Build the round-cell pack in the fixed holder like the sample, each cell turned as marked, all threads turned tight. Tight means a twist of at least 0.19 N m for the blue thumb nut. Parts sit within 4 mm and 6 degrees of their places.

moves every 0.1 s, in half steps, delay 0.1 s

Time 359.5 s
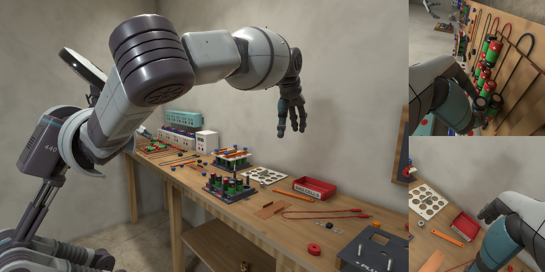C512 R576539445500600501570500572119t521486652i530630654m506630655e479491344 L387597699562571533444510582011t522463652i523418654m509444578e288561611

L572460398493502508500e472480488
L574470394488500514500e486482495
L574472394486500518500
L575474396486500518500
L576478394484500519500
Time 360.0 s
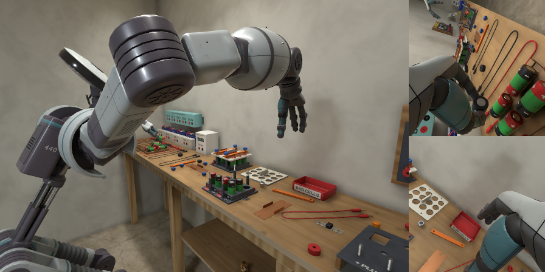C512 R576539445500600501570500572119t521486652i530630654m506630655e479491344 L407588668551582526442510581011t521463652i524418654m509444578e283556609

L575480396484500519500e536498518
L575482396484500519500e545500521
L575482396484500519500e552498524
L576486394484500519500e561500525
L576486394484500519500e569500526
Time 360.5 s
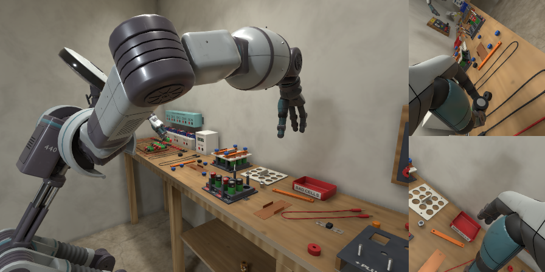C512 R576539445500600501570500572119t521486652i530630654m506630655e479491344 L427584639534593515439510579011t521463652i524418654m509444578e295556615

L575486396484500519500t504479494
L575490396484500519500
L575490396484500519500e585500522
L575490396484500519500e591496520
L575490396486500518500e596498516
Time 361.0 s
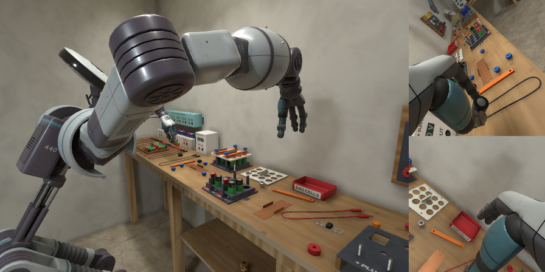C512 R576539445500600501570500572119t521486652i530630654m506630655e479491344 L445582614518598502437510577011t522463653i524418654m509444578e313556620

L575492396487500519500e601498513
L575492396485498521500e600494508
L575494396484498519500e604496503
L575494396486500518500e608496498
L575494396486500518500e608496492
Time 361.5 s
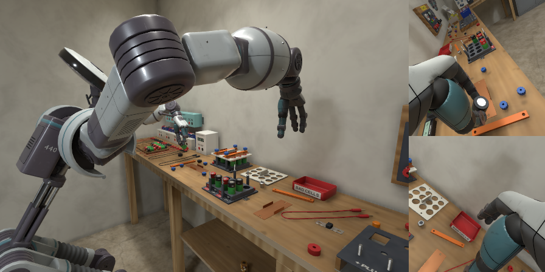C512 R576539445500600501570500572119t521486652i530630654m506630655e479491344 L466580582498599488435507575011t522463653i524418654m509444578e347555623

L575496396484498519500e611498486
L575496396484498519500e613502479
L575498396486498518500e610502474
L575498396486498518500e611498468
L575496396486498518500e610498461
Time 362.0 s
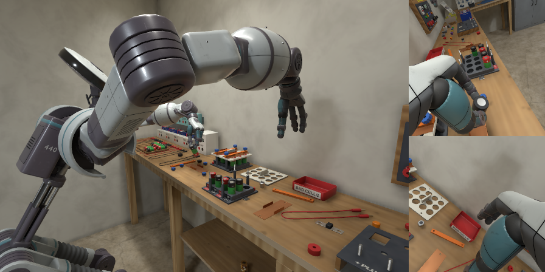C512 R576539445500600501570500572119t521486652i530630654m506630655e479491344 L484579556481595476433505574011t522463653i524418654m509444578e371554619

L574498394486500518500e609502455
L575498396486500518500e608502448
L575500396485498521500e603506442
L575500396487498519500e597508436
L574502394486498518500e595512430
